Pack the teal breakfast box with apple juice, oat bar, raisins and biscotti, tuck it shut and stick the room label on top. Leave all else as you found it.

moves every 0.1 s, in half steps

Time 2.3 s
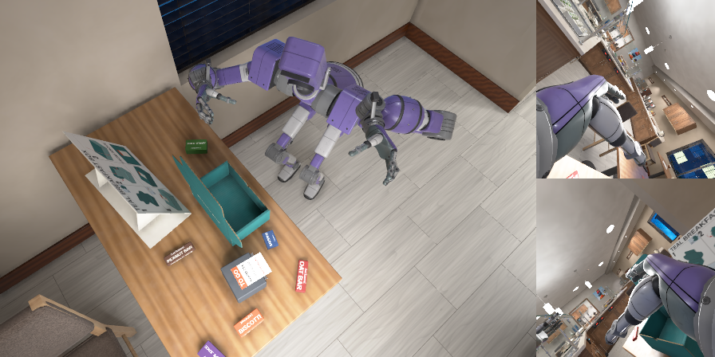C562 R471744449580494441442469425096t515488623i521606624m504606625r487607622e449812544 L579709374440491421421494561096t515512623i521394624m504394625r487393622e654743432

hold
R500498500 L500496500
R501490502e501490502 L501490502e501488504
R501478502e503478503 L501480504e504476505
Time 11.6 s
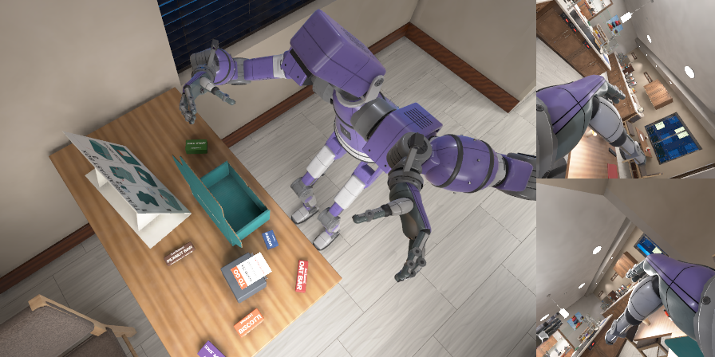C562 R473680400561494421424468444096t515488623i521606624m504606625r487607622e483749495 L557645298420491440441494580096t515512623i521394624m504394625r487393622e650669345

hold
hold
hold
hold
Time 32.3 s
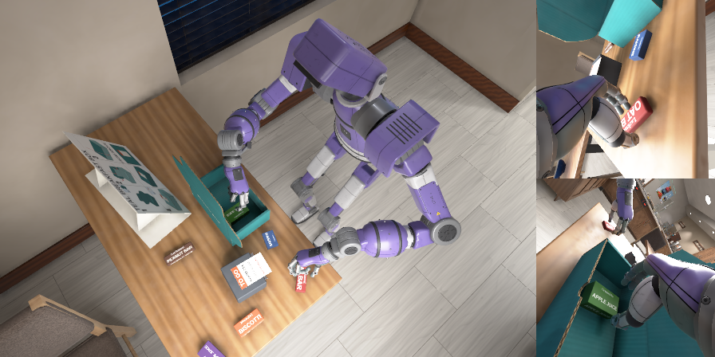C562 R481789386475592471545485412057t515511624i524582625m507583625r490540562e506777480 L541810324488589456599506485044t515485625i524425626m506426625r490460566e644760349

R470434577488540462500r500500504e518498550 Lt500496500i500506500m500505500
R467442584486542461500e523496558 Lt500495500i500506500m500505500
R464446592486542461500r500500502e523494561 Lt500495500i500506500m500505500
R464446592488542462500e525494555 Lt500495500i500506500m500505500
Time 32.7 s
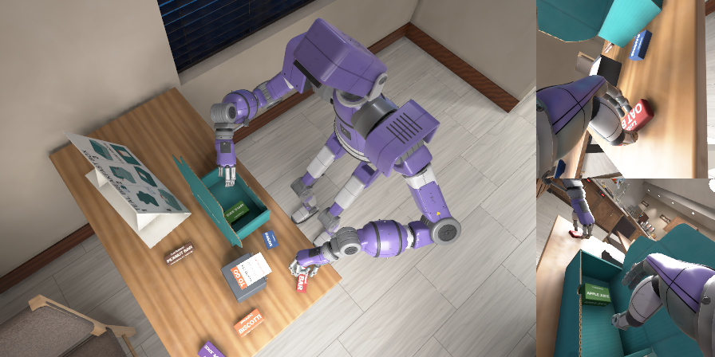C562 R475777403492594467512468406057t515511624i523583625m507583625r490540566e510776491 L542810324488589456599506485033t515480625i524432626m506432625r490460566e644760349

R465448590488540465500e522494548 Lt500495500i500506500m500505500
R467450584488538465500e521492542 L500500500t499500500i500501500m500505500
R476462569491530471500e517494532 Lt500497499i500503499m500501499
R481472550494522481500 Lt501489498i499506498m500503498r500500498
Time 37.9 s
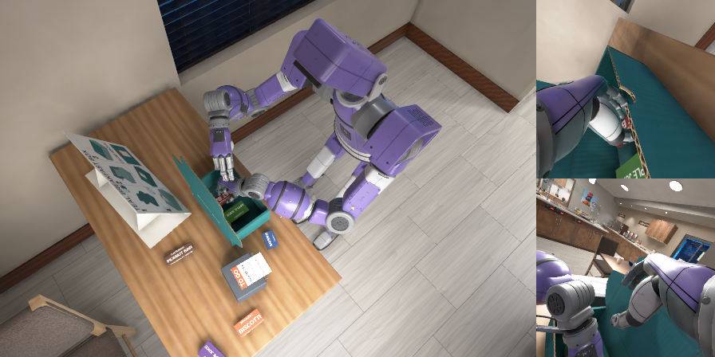C562 R481747388514589456500455411057t515511624i523583625m507583625r490540566e497771477 L469809396461589476562506422028t516477624i524434626m506435625r490457555e570774363

R560428415501478513500e440452415
R566430422504480515500e443444418
R569430427506480519500e446432417
R572434433507482522500e451422421
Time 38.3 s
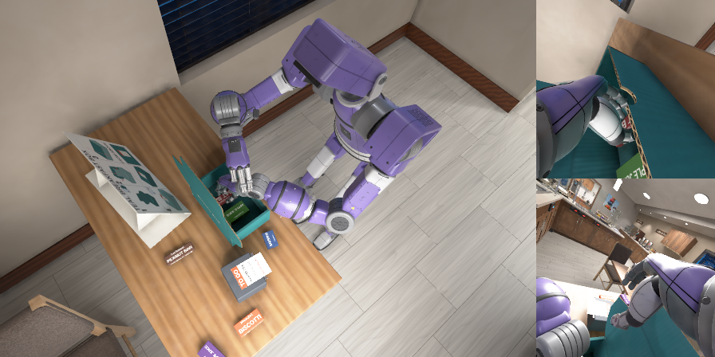C562 R494733372509592461519460410057t515511624i523583625m507583625r490540566e484759459 L469809396461589476562506422028t516477624i524434626m506435625r490457555e570774363

R569444444507486525500e458418428
R569450451509488529500e463412432 L500500500
R562458461509490529500e471410440
R556464466509494529500e478408448
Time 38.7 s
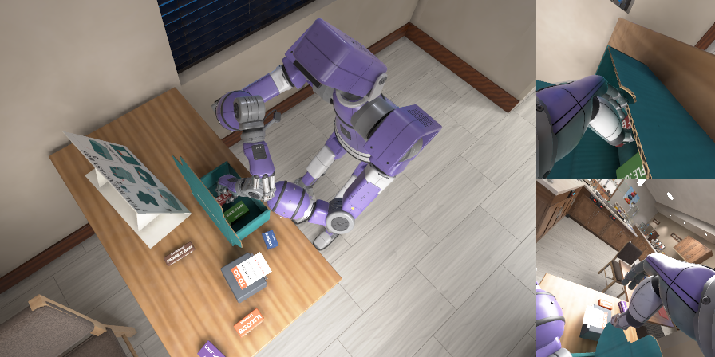C562 R507723363493594468533472410057t515511624i523583625m507583625r490540566e477741445 L469809396461589476562506422028t516477624i524434626m506435625r490457555e570774363

R549472473509498529500e484408454
R541478477509500529500e489414460
R532484483507500527500e494420467
R524486487506502526500e497428476
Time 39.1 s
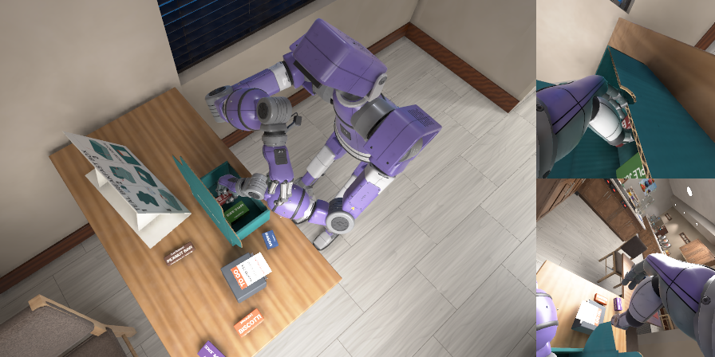C562 R514719359474593474537485408057t515511624i523583625m507583625r490540566e474723436 L469809396461589477562506422028t516477624i524434626m506435625r490457555e570774363

R517490490504504522500e501436481
R513490492503504520500e503446485
R506496495502504514500e501464491
R504496498501502508500e502474494
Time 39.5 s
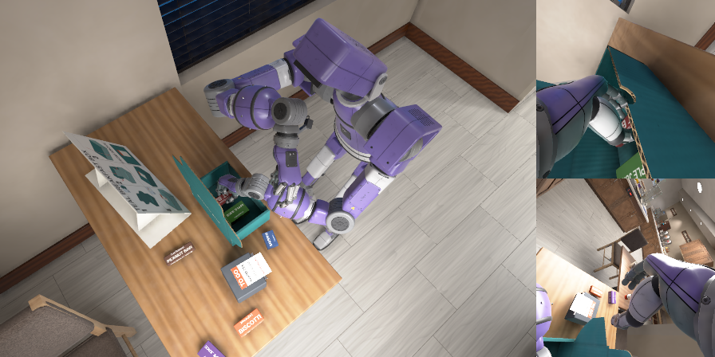C562 R516718357462589477536491407057t515511624i523583625m507583625r490540566e475711433 L470809396461589477562506422028t516477624i524434626m506435625r490457555e570774363

R501498498501500506500
hold
hold
Lt501480495i498511497m500509497
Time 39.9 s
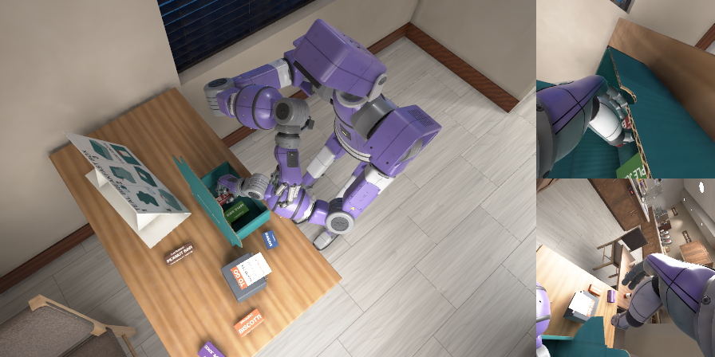C562 R516717357460589477536492407057t515511624i523583625m507583625r490540566e475710432 L469809396461589477562506422028t516477624i524434626m506435625r490457555e570775363

L500498500t500491499i499505499m500504499
Lt500501500i500499500m499500500
L500494500m500499500
L500482500t501501500i500498500m500498500
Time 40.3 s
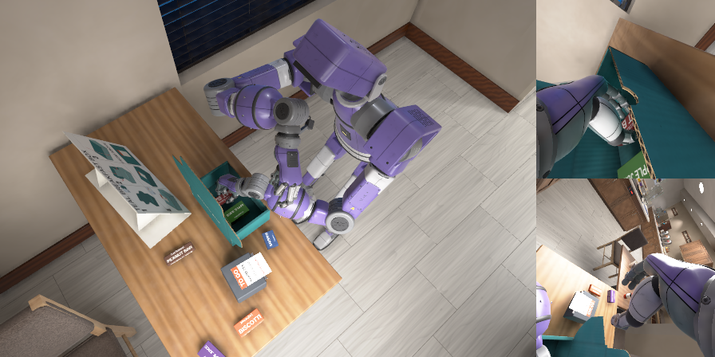C562 R516717357460589477536492407057t515511624i523583625m507583625r490540566e475710432 L469808396461589477562506422031t515479625i524432626m506434625r490457555e570774363

L502464497t500502500i500498500m500497500
L514438488t500504500i500496500m500495500
L527420475t500508500i500490500m500489500r500502505
L547420458t500510500i500487499m500486500r500501505
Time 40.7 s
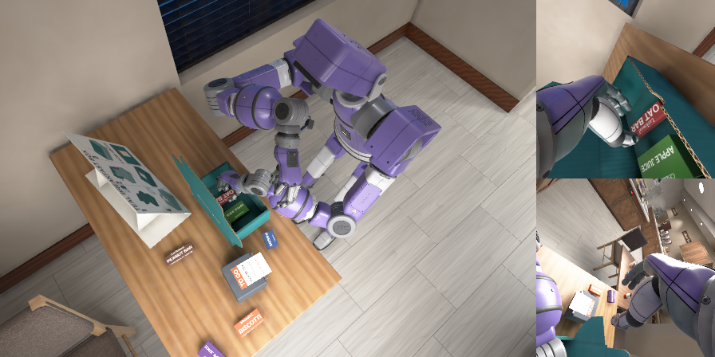C562 R516717357460589477536492407057t515511624i523583625m507583625r490540566e475710433 L473795393461589477562507422044t516485625i524425626m506426625r490458558e570773359

L565432440t500506500i499490499r500501505
L576452431r500501506
L582462426i500499500
L582468426r500501504
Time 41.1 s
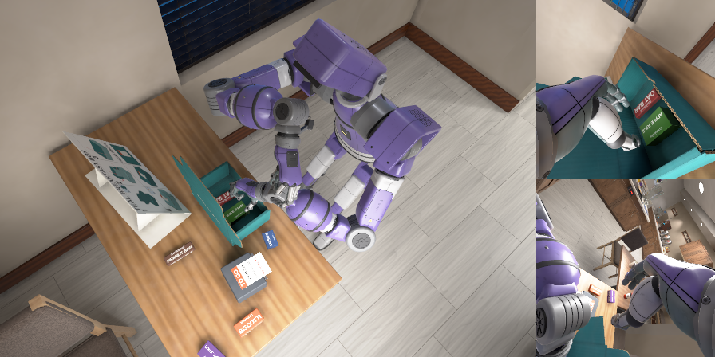C562 R516717357460589477536492407057t515511624i523583625m507583625r490540566e475710433 L489784379461589477562507422057t515489625i524417625m506418625r490460564e582770346

L582466423r500500502
L577464423
L576462421
L572460419
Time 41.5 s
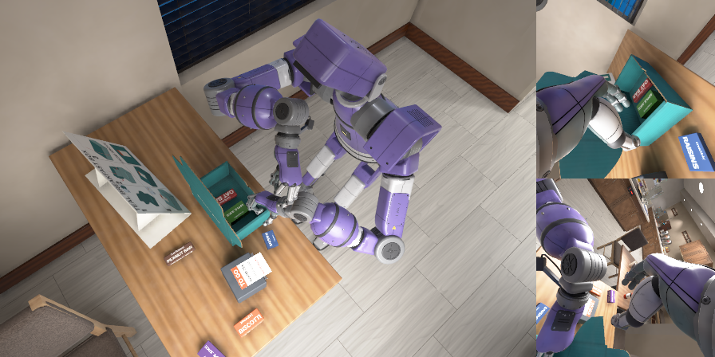C562 R516717357460589477536492407057t515511624i523583625m507583625r490540566e475710433 L505777363461589476562507422057t515489625i524417625m506418625r490459566e599763335

L570458420e581452462
L569458421
L563462429
L549472444
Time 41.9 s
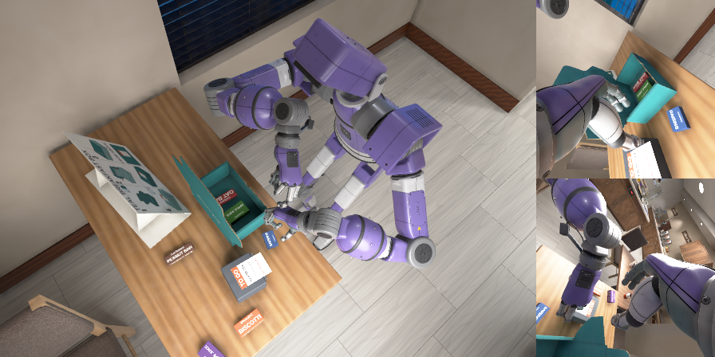C562 R516717357460589477536492407057t515511624i523583625m507583625r490540566e475710433 L518768348461589476562506422057t515489625i524418625m506418625r490459566e616752328

L531482463
L517490480
L506496492498500499500
hold
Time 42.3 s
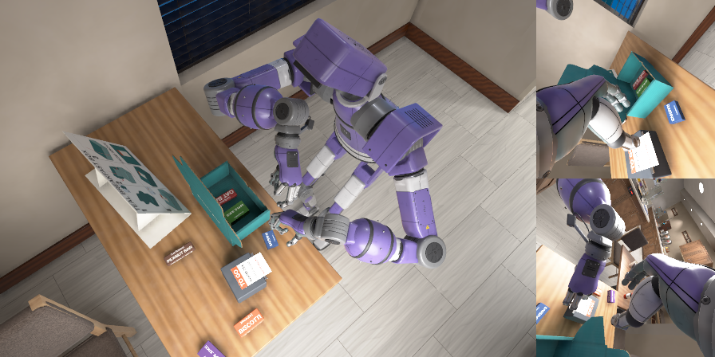C562 R516717357460589477536492407057t515511624i523583625m507583625r490540566e475710433 L521766344461589476562506421057t515489625i524418625m506418625r490459566e621748326

hold
hold
Re508528486
Re518552471
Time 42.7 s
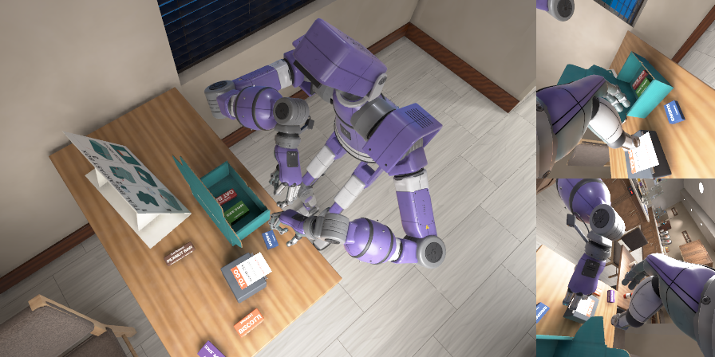C562 R516717357460589477536492407057t515511624i523583625m507583625r490540566e475711432 L521767344461589476562506421057t515489625i524418625m506418625r490459566e621748326

Re528564464
Re535562461
Re529548469
hold
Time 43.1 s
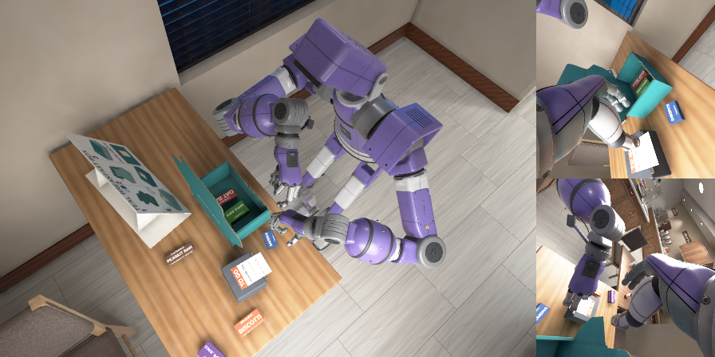C562 R516717357461589477536492407057t515511624i523583625m507583625r490540566e481724425 L521767344461589476562506421057t515489625i524418625m506418625r490459566e621748326

hold
R502502501 L500500497t500501500i500499500m500499500
R504516501t500494500i500506500m500506500e493500510 L496506482t500505500i500495500m500494500
R507536500t500488500i500512500m500512500e485500521 L489510460499500502500
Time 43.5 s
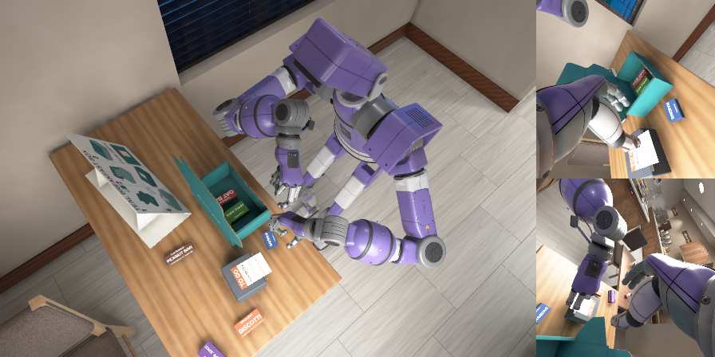C562 R517719357460589477536492407063t515508625i523586625m507586625r490540566e481724425 L521767342461589476562506421062t515491625i524415625m506415625r490459566e621748326

R512560501e477498535 L482520436495500504500
R516580502i500507500e480510538 L476528417494502505500
R520596500t500497500e492536529 L471532403494502505500
R523606499e505560521 L470536397492500504500
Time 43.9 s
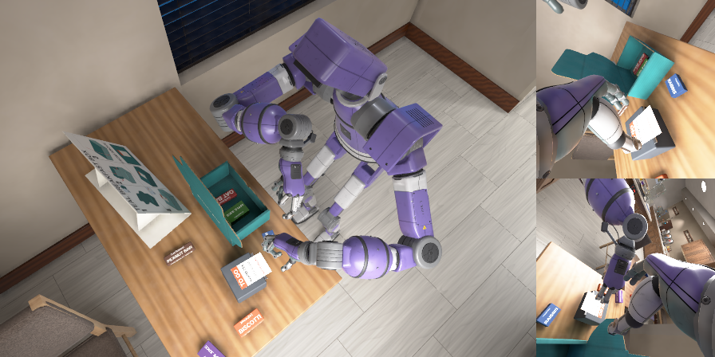C562 R520736357460589477536492407082t515498625i524595626m507595625r490540566e478727431 L515773324458587473561505421067t515494625i524413625m506412625r490459566e619749326

R527606500e512566518 L470538397492500504500
R528602503 L470534397492500504500
R520602502 L472536399492500504500
R509602501 L471540403492500504500
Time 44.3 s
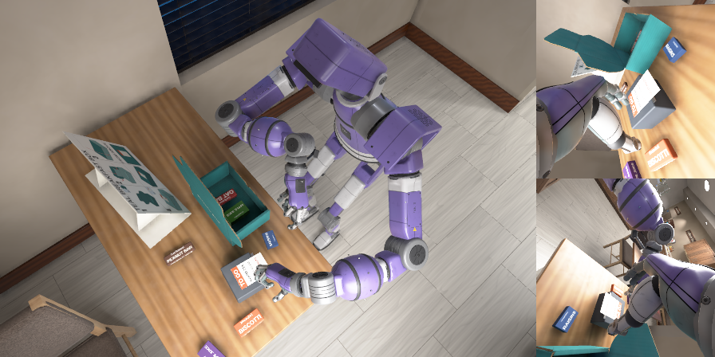C562 R525758358460589477536492407082t515498625i524595626m507595625r490540566e481740435 L509781303455584470560503420067t515494625i524413625m506412625r490459566e610751326

R497606500 L469554412
R487604501 L467568430496500502500
R480602500 L467578450496500502500
R476602500e507538549 L470578466494500501500
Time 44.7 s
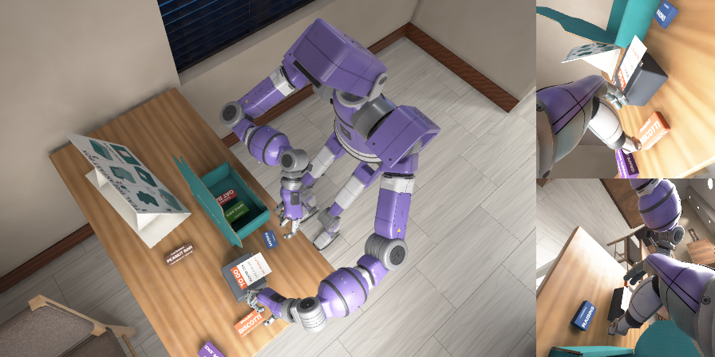C562 R522779358460589477536492407082t515498625i524595626m507595625r490540566e483752444 L503795290454583469559503420067t515494625i524413625m506412625r490459566e596753327

R476600500e507532545 L478558482
R476598500e509530539 L487538493
R478586499e512526531 L494518498
R483568500e511520523 L498508499499500502500
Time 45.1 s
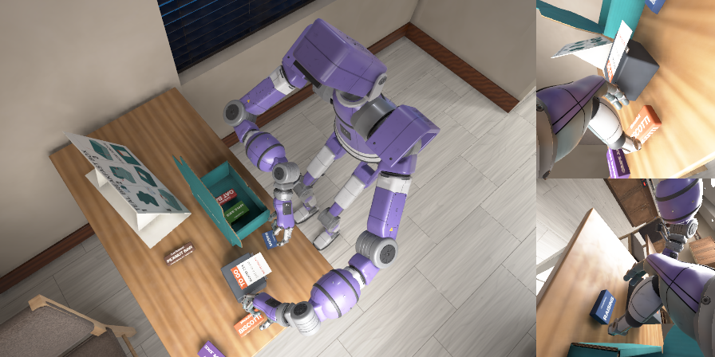C562 R517798357460589477536492407082t515498625i524595626m507595625r490540566e485758452 L500802288454582467559501420067t515494625i524413625m506412625r490459566e590754329

R488540499e506510512
R494522501
R498508499
hold
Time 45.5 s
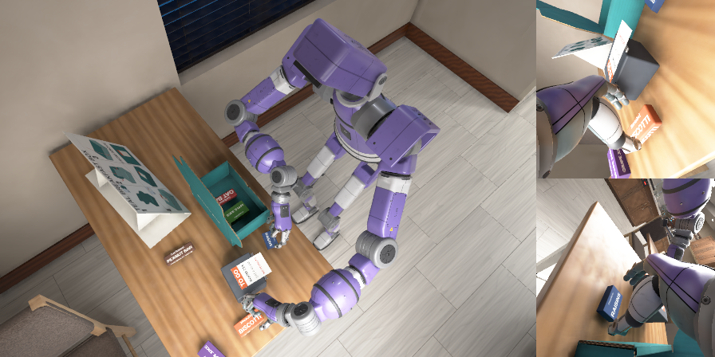C562 R516802357460589477536492407082t515498625i524595626m507595625r490540566e486759454 L500802288453582467559502420067t515494625i524413625m506412625r490459566e590754329

hold
hold
R497516498t500504500i500496500m500495500
R492532494500502500500
R490540493t500504500i500496500m500495500
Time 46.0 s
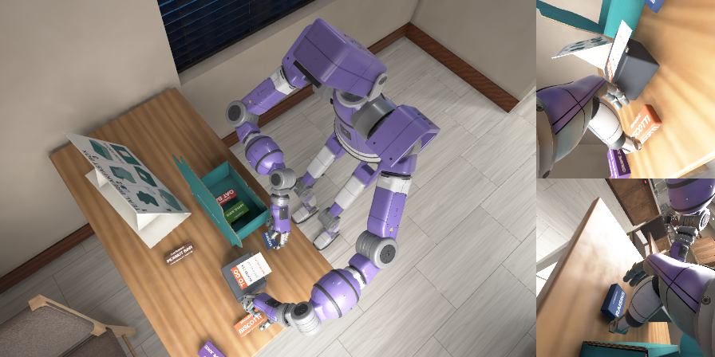C562 R515807357460589477535492407075t515502625i523592626m507590625r490540566e487761454 L500802288453582467559502420067t515494625i524413625m506412625r490459566e590754329

R492532494t500504500i500496500m500495500
R494522498t500504500i500496500m500495500
Ri500496500m500495500
Rt500504500i500496500m500495500
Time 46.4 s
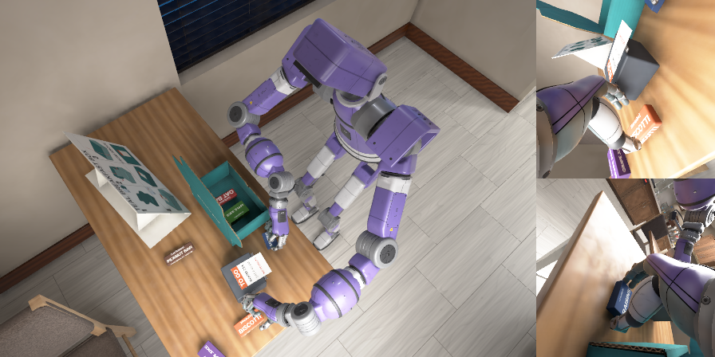C562 R514810356460589477535492407066t515505625i523587625m507585625r490540566e488762454 L500802288453582467559502420067t515494625i524413625m506412625r490459566e590754329

R500500500t500504500i500496500m500495500
Ri500495500m500495500
Rt500504500i500495500m500495500
Rt500504500i500495500m500501500
Rt500499500i500495500
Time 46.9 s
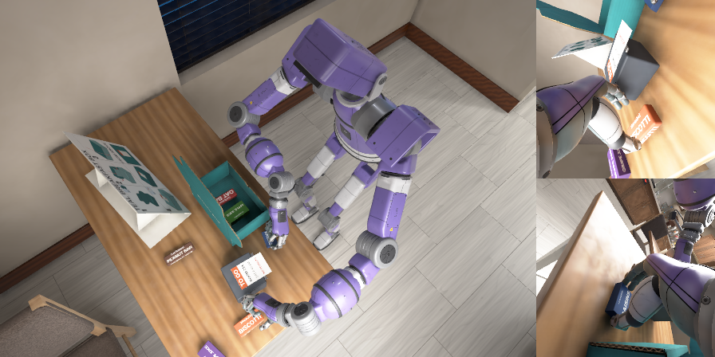C562 R514810356460589477535492407057t515509625i523582626m507581625r490540566e488762454 L500802288453582467559502420067t515494625i524413625m506412625r490459566e590754329

Rt500504500i500498500m500498500
Rt500513499i500495499m499492499r500500497
Rt501522497i499492499m499488498
Rt501523497i499490499r500500497
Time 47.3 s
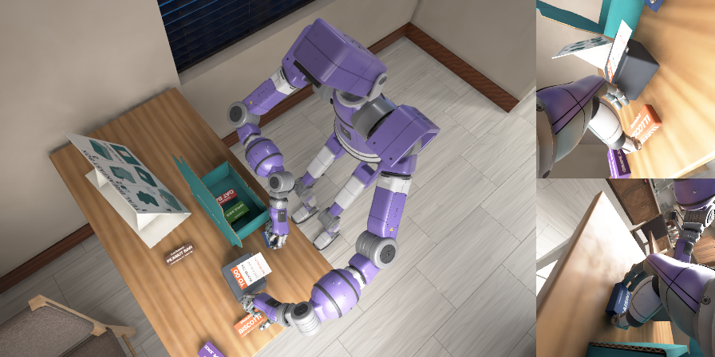C562 R514810356460589477535492407054t515511624i524581625m506578625r490540564e488762454 L500802288453582467559502420067t515494625i524413625m506412625r490459566e590754329

R500498500t502523497i499487499m500490498r500500497
R502484501m500489498
R503464502500498500500r500500497
R505438506i499487498r500501497
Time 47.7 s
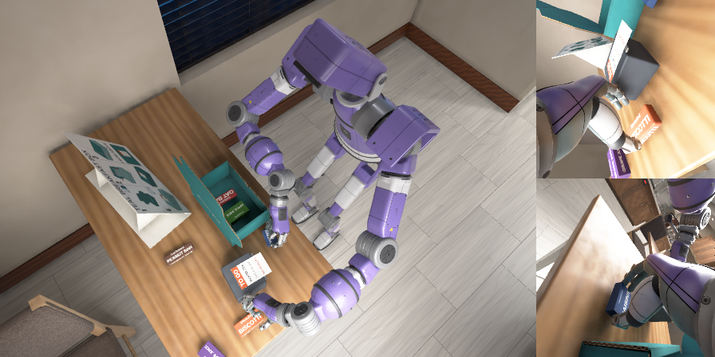C562 R515805356460589477536492407053t515511624i524581626m506578625r490540560e487761454 L500802288453582467559502420067t515494625i524413625m506412625r490459566e590754329

R506416509500496500500e470462494
R496402517500494500500r500501497e460448498
R480404525501490498500
R451428538501486498500
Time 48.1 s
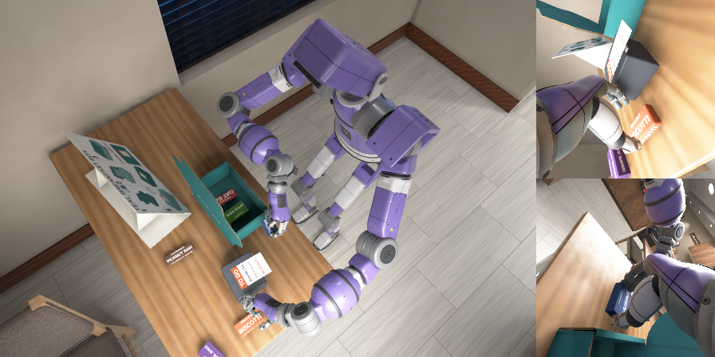C562 R513786360462589475541492409053t515511624i524580625m506577625r490542557e480752455 L500802288453582467559502419067t515494625i524413625m506412625r490459566e590754329

R425462550500484500500r500501499
R408488560500482500500
R406504563501480498500
R408516564501480498500
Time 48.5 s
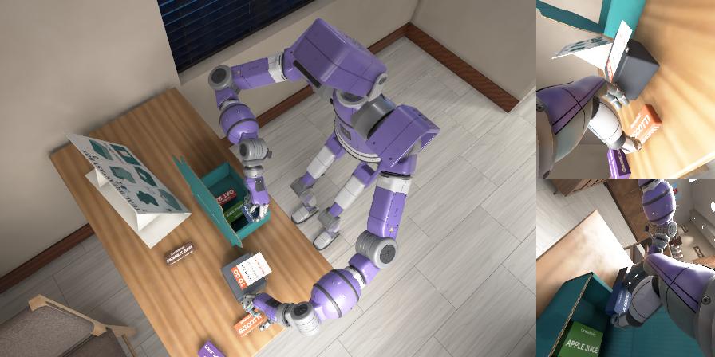C562 R495784372465589470553492415053t515511625i524580625m506577625r490542556e472740474 L500802288453582467559502419067t515494625i524413625m506412625r490459566e590754329

R415528560500482500500
R432548547500484500500
R456564530500490500500e501488523
R478562514500494500500e502502501 L500500500
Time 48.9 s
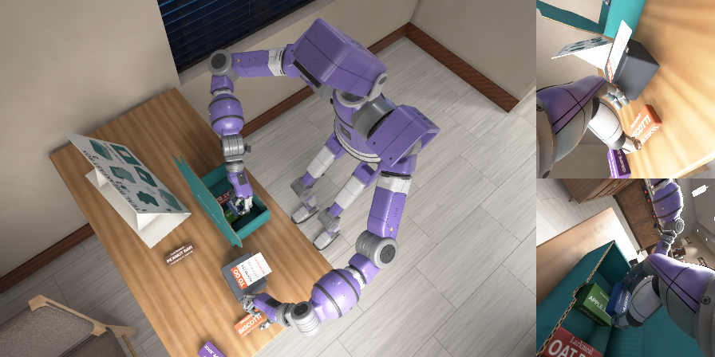C562 R483795381468589466560492421053t515511625i524580625m506577625r490542556e472733485 L500802288453582467559502420067t515494625i524413625m506412625r490459566e590754329

R492548504502496501500e502510494
R500534500
R501526498
R502514501
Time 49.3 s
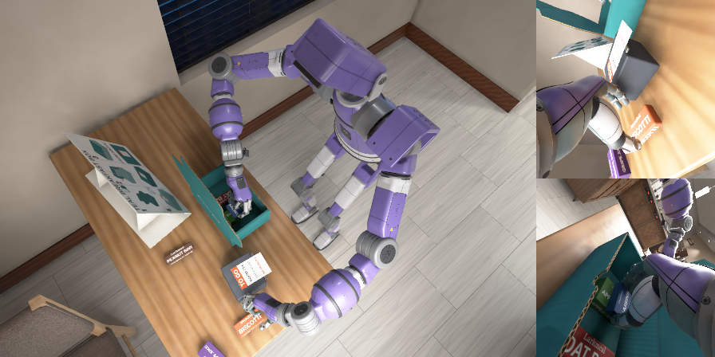C562 R482801381469589466562492422053t515511625i524580625m506577625r490542556e472735484 L500802288453582467559502420067t515494625i524413625m506412625r490459566e590754329

R502506501
hold
hold
Rt500518498i499491499m501492498 L497512498t500498500i500503500m500503500
R499500502t500506500i500497500m500497500 L495522494t500495500i500505500m500505500
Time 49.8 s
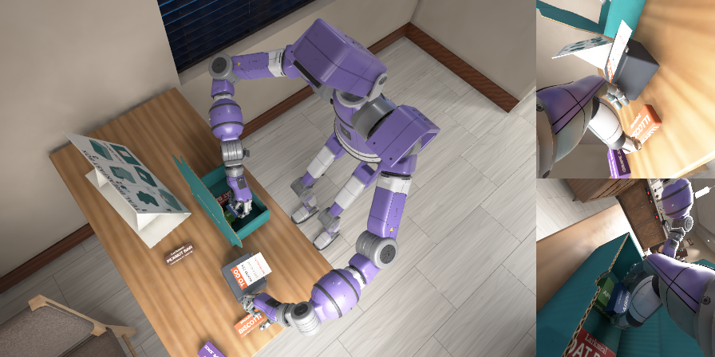C562 R483801381469589466562492422053t515511625i524580625m506577625r490542556e472736484 L500802288453582467559502420066t515494625i524413625m506412625r490459566e589754329

Rt500499500i500501500m500501500 L492530494
R500496500500500497500t500499500i500501500m500501500 L492530494i500505500m500505500
R499484502497506493500t500498500i500502500m500502500 L493526495t500496500i500505500m500505500
R495468507497514488500t500498500i500502500m500503500 L495520497i500505500m500505500
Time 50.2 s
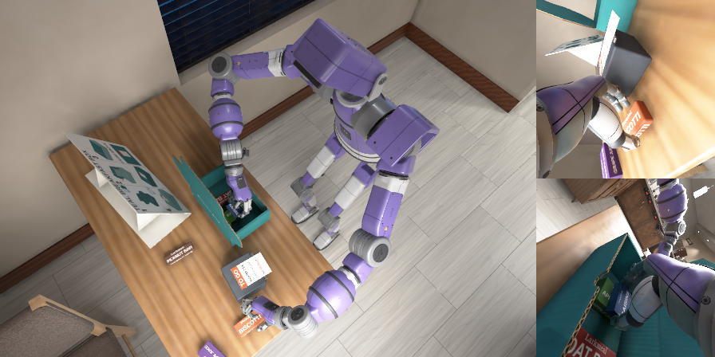C562 R482800381470589466560490421057t515509625i524583626m506578625r490542556e472735485 L498808286453582467559502419055t515489625i524420625m506419625r490459566e584754330

R493446517493524478500t500495500i500505500m500508500r500499501 Lt500496500i500505500m500505500
R489428529489530470500t500490500i500510500m500513500r500499505 Lt500496500i500505500m500505500
R479424547488536465500t500486500i500514500m500517500 L500500500t499496500i500505500m500505500
R470430562488540462500t500484499i500516500m500518500r500499506 Lt499496500i500505500m500505500
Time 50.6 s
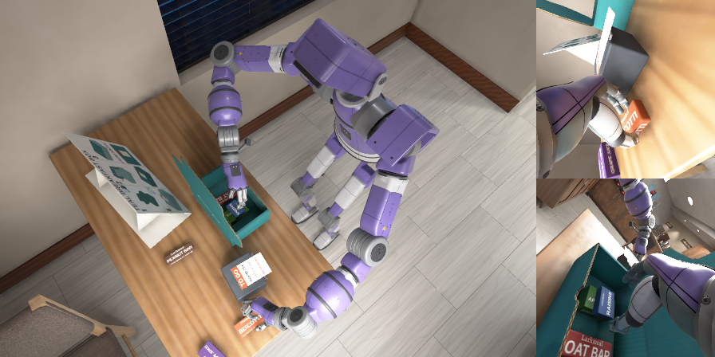C562 R480787387480592466540476412078t515499625i524593626m506591625r490541560e474731496 L498810286453582467559502419044t515484625i524425625m506425625r490459566e583754331

R465442576487542459500t500490499m500513500r500499505 Lt500495500i500501500m500505500
R464452585487542459500i500506499r500499504 Lt500500499m500505500
R463456589488538462500 Lt500496499i499503499m500502499
R469458588488534465500r500500501 Lt501488498i499507499m500505498r500500498
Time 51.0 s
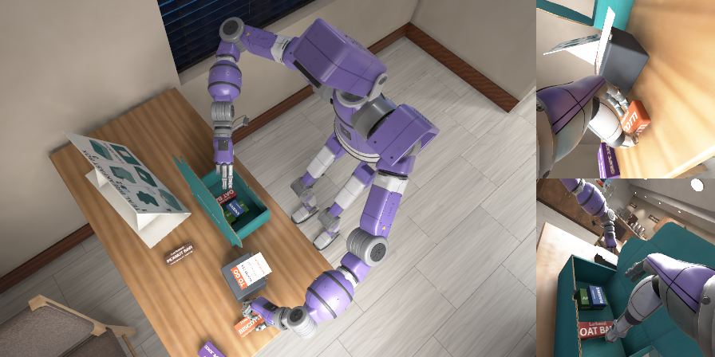C562 R474776404496592461504461408096t515489624i524604625m506604626r490540565e483721515 L498810286453582467559502419042t515484624i524427625m506429626r490459566e583754331

R471458585487536466500 Lt501479496i499510498m500508497r500500497
R479464571489532470500 Lt502476495i499511498m500509497
R483472554495520479500 Lt501481496m500507498r500500497
R489480536498508489500 Lt501485498i499509499m500506499r500500497
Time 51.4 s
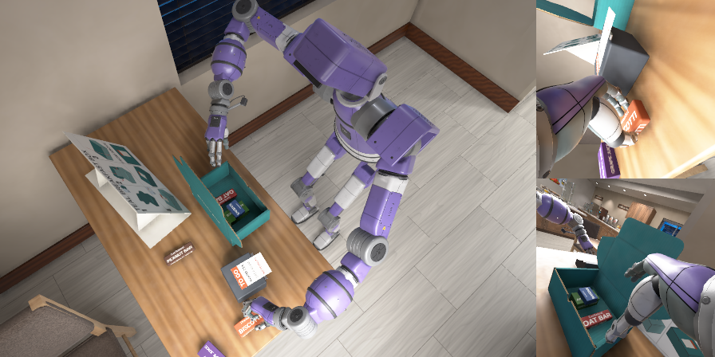C562 R469768419505589455476457413096t515489623i524604625m506604626r490540566e493711527 L498809286453582467559502420038t515482624i524427625m506429625r490459563e583754331

R494490518
Li499509498r500499497
R500500500 Lt502482497i499510498m500507498
Lt502480496i499511497r500499497
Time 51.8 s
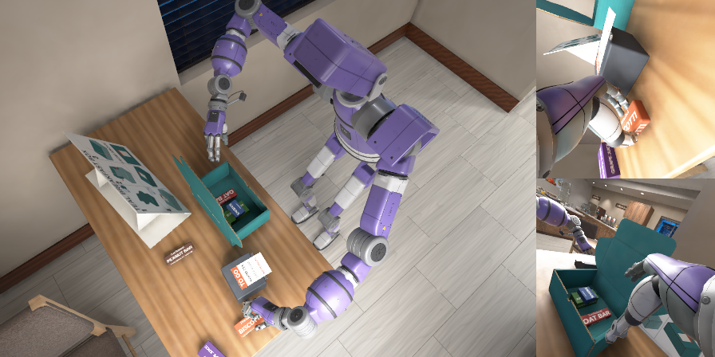C562 R468767421506589454475457413096t515489623i524604625m506604626r490540566e495710529 L498809286453582467559502420039t515482624i524427626m506430625r490458559e583754331

Lt502478495i498512497m500509497
L500500500r500499498
L509488501
L519472504r500499499
L537446510
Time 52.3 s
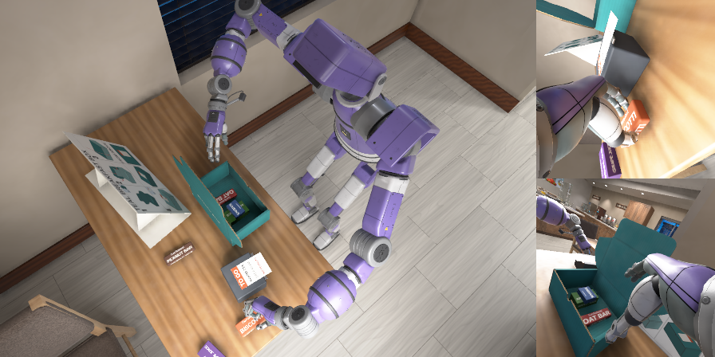C562 R468767421506589454475457413096t515489623i524604625m506604626r490540566e495710529 L500807287453582467559501420038t515482624i523427625m506430625r490457556e587755330

L551426514
L559416525
L557418538
L550426560e592480492
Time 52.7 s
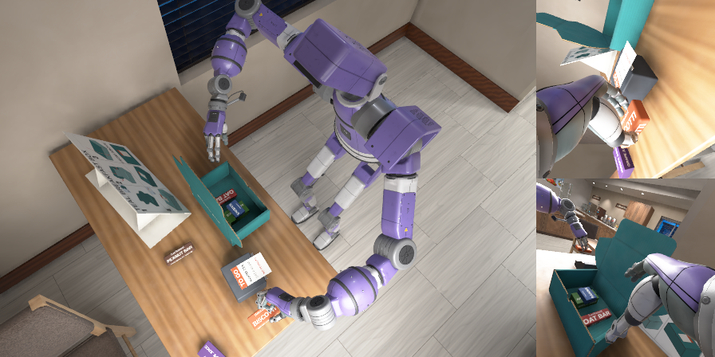C562 R469767421506589454475457413096t515489623i524604625m506604626r490540566e495710529 L511791291453582466560501420038t515482624i523427625m506430625r490457556e605754327

L540440582
L520464600
L504482611502498501500
L492496615
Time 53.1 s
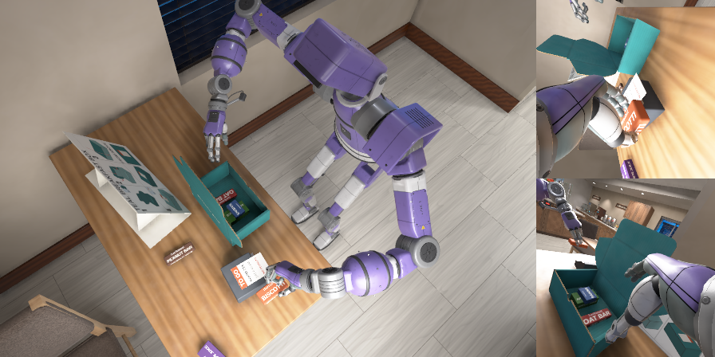C562 R469767421506589454475457413096t515489623i524604625m506604626r490540566e495710529 L516783311454582466560501420038t515482624i523427625m506430625r490457556e620752328

L485500614
L475500615
L467500612
L462498608
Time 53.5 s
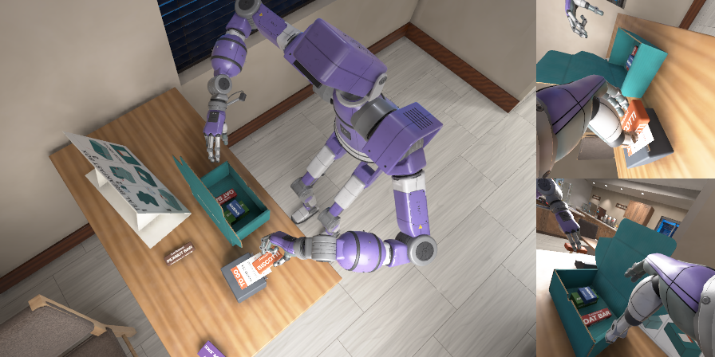C562 R469767421506589455475457413096t515489623i524604625m506604626r490540566e495710529 L512783334454582466561501420038t515482624i523427625m506430625r490457556e618756331

L458498607
L455496605
L450496602
L447496602
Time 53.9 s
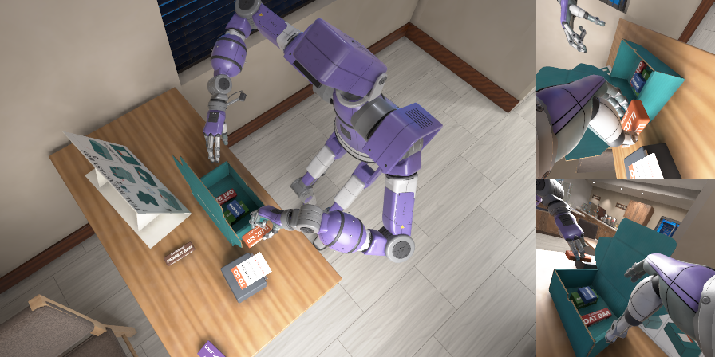C562 R468767421506589455475457413096t515489623i524604625m506604626r490540566e495710529 L502782356454582466561501420038t515482624i523427625m506430625r490457556e605765337

L445496601e414542552
L444496603e412538558
L442496601500498500500e413528561
L441500596e420518561
